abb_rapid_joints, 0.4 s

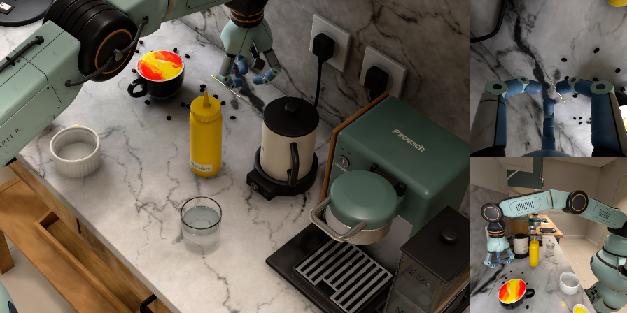R joints -50 64 39 -4 72 -113, 451 542 68, 2 2 -100, -96 28 -2, 25, tips 0 -21 133, 18 10 133, -18 10 133. Torso joints 318. Camera 432 -558 1035, 0 68 -73, 100 2 3
MoveAbsJ [-50.2,64.1,39.1,-3.8,72.3,-112.7], vmax, fine, tool0;
g_MoveTo 25.3;
Set_thumb [0.0,-20.8,132.6];
Set_index [17.9,10.2,132.7];
Set_middle [-17.9,10.2,132.7];
Set_torso [318.2];

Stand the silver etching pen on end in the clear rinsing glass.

MoveAbsJ [-49.7,66.6,36.3,-3.8,72.1,-113.2], vmax, fine, tool0;
g_MoveTo 25.4;
Set_thumb [0.0,-20.7,132.6];
Set_index [17.4,10.0,133.1];
Set_middle [-17.5,10.0,133.1];
